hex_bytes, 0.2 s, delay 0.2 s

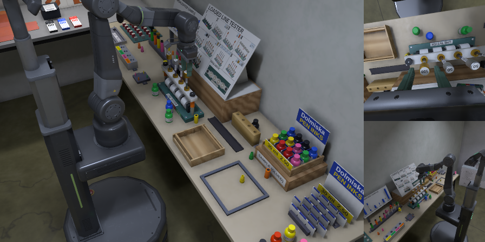R 15 853 1331, -1 100 0, -41 0 91, 46. Base. Camera 1088, 0 65 76, 100 1 0

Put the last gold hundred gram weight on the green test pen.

8198297518077F7C82945800800800
